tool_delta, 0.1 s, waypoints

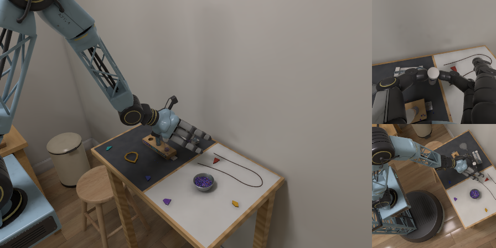R -18 650 925, 70 61 37, 47 0 -88, 16, tips 0 -23 157, 30 99 175, 0 17 159, -30 98 176. Base. Camera 766, -3 55 83, 100 5 0

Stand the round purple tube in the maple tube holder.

R546475443501499499486t500507497i500500500m500489495r500500499 B499500500
